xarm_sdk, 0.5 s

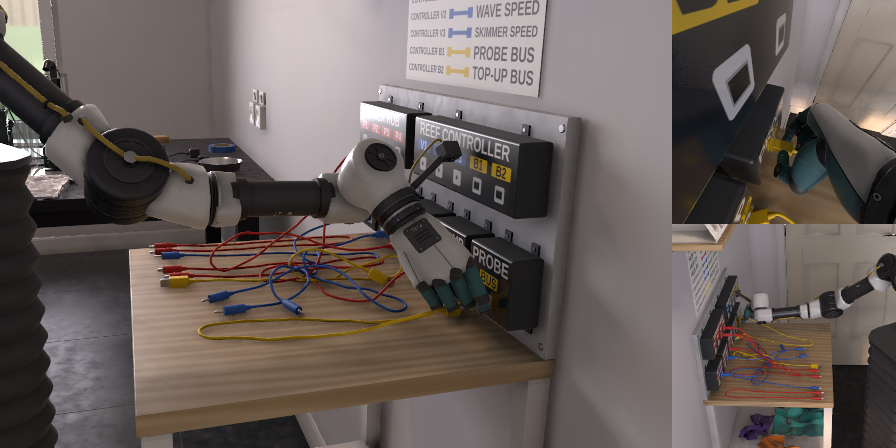R 450 -721 48, 43 -27 -86, -52 -85 0, 4, tips 16 33 107, 18 59 110, 6 45 63, -10 43 56, -22 42 51. Base. Camera -253 -1156 373, 69 68 -26, 70 -71 1
arm.set_servo_cartesian([449.7, -720.9, 48.1, 179.8, -30.7, -31.4])
arm.set_gripper_position(32)
arm.move_thumb(16.0, 33.3, 106.7)
arm.move_index(17.9, 59.4, 109.5)
arm.move_middle(6.2, 44.6, 62.7)
arm.move_ring(-9.9, 43.3, 55.5)
arm.move_little(-21.7, 41.6, 50.5)
base.move(0.0, 0.0, 0.0)

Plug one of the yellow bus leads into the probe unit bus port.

arm.set_servo_cartesian([449.3, -720.9, 46.9, 179.9, -30.7, -31.5])
arm.set_gripper_position(87)
arm.move_thumb(16.5, 28.2, 107.8)
arm.move_index(17.8, 64.2, 109.7)
arm.move_middle(6.2, 44.3, 62.8)
arm.move_ring(-10.0, 43.5, 55.3)
arm.move_little(-21.0, 40.7, 51.3)
